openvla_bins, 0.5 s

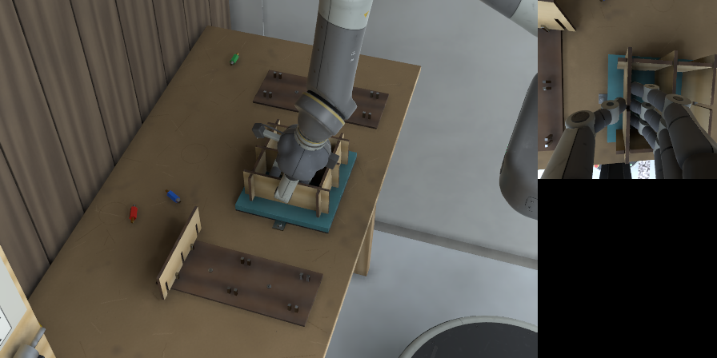R 36 10 1525, -22 48 85, 35 -77 53, 1, tips 0 -13 175, 30 12 178, 0 11 178, -30 11 178. Base. Camera 2083, -3 -67 -74

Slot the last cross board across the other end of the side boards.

128 125 126 128 128 128 36 128 119 128 128 136 128 128 137 128 128 136 128 128 128 128
